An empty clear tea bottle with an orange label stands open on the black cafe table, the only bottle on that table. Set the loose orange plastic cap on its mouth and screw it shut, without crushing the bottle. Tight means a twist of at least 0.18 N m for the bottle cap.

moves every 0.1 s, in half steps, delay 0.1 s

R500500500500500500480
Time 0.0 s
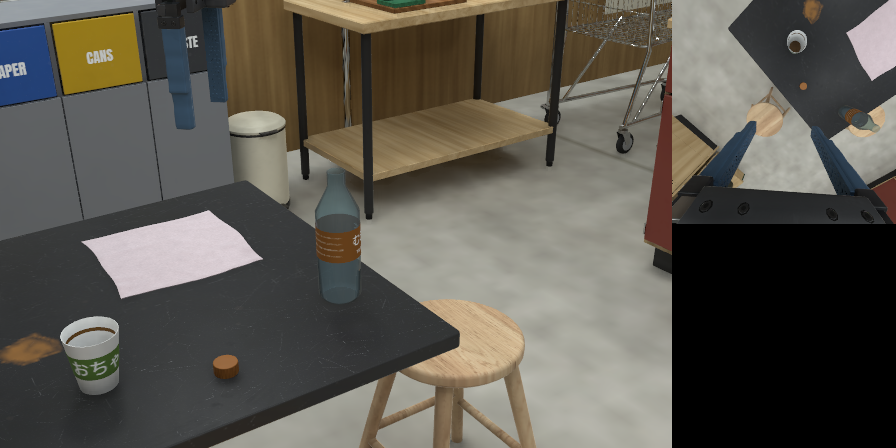C524 R465559459500600500526500597080e400518427

R499510504500494500500
R498524512500486500500
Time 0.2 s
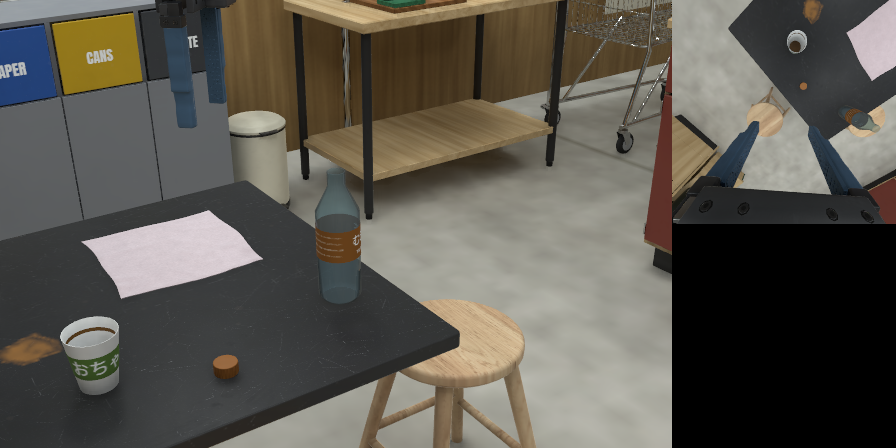C524 R465560459500600500524500597060e400518427

R495548522500474500500
R494574529500460500500
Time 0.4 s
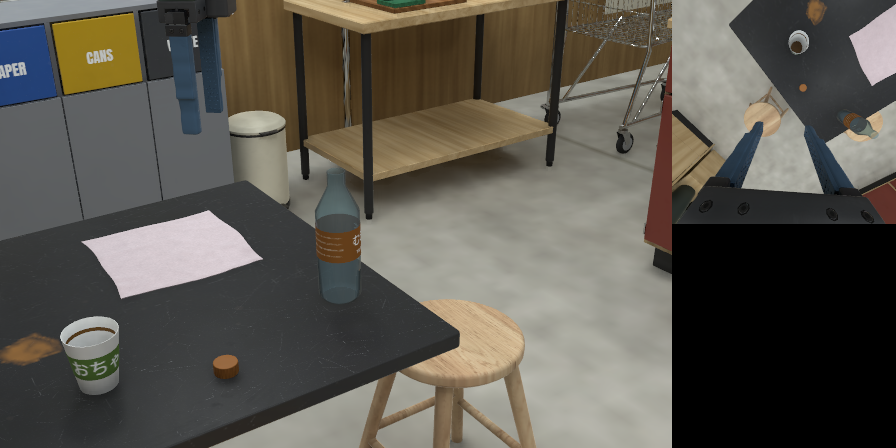C524 R464565461500600500515500599060e401521426

R492594537500448500500e509548488
R491608541500440500500e512554490
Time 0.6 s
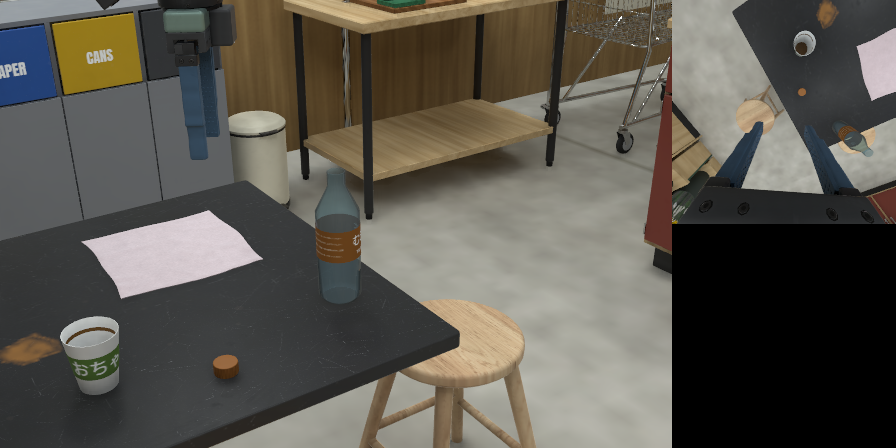C524 R463576465500600500495500600060e402527425

R489614541500436500500e516564493
R489618541500436500500e517566497
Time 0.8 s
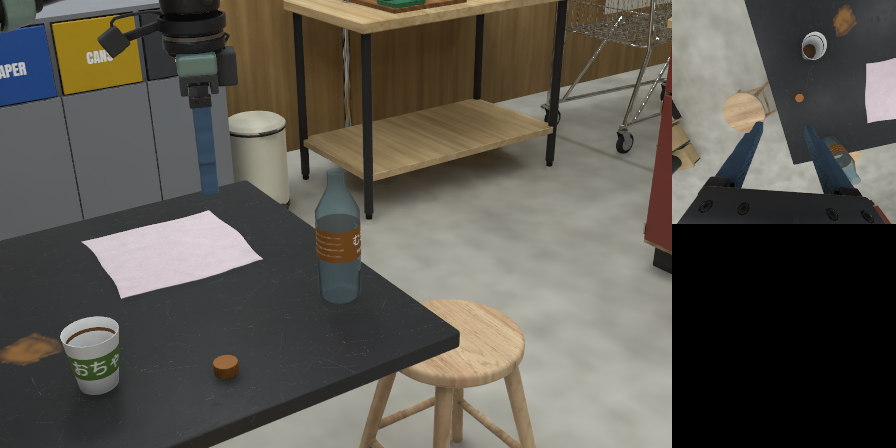C524 R462588470500600500471500596060e403534424

R492618537500436500500e516562501
R493618535502436500500e515560505
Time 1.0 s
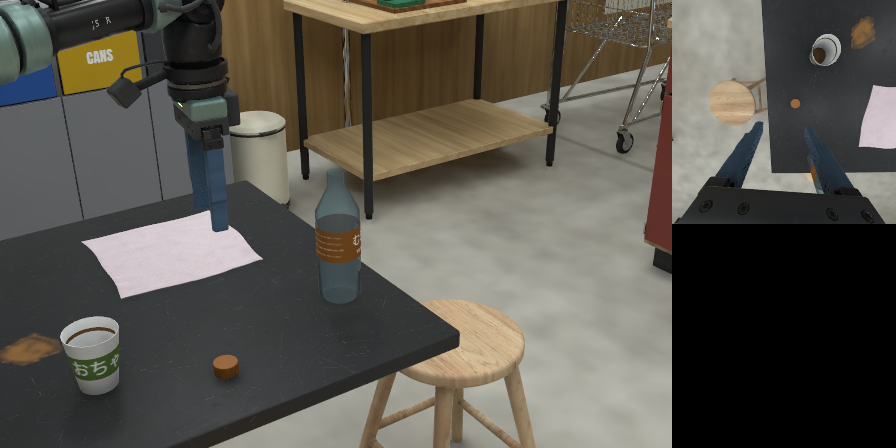C524 R461602474500600499448500586060e405541424

R493620531502436500500
R492620527500436498500
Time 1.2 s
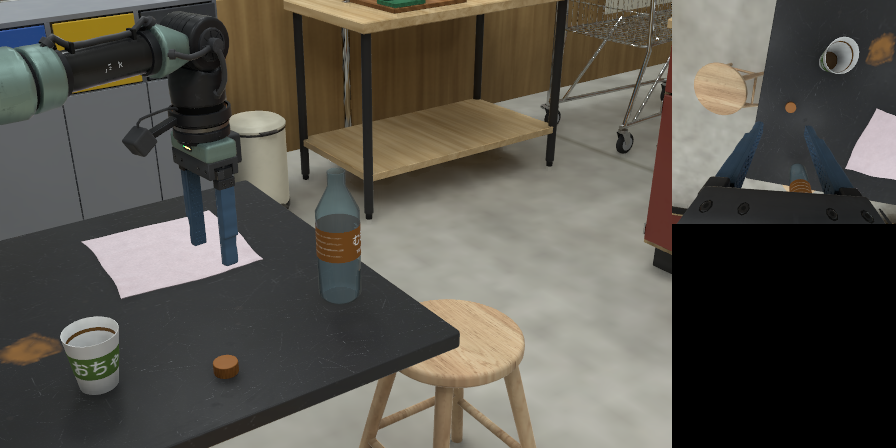C524 R460615478499600500429499570060e407548425

R494612521500440498500e508552510
R497602516500446500500e511542515
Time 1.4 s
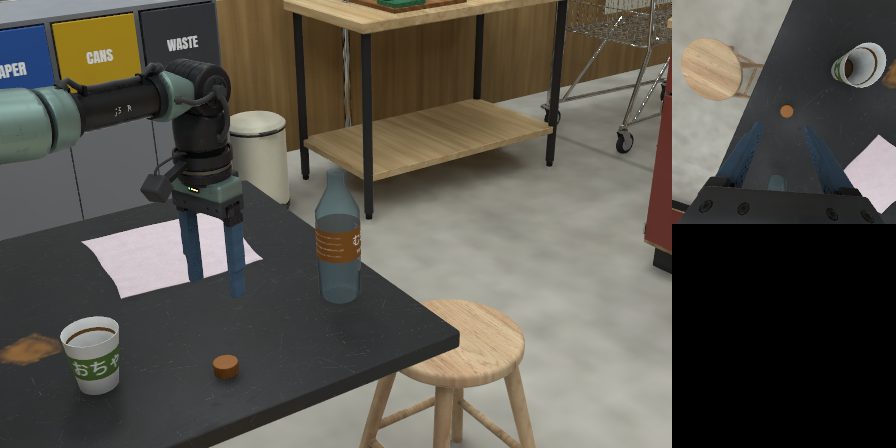C524 R460628480500600500414500552060e408554426

R498582510500456500500
R499556504500470498500
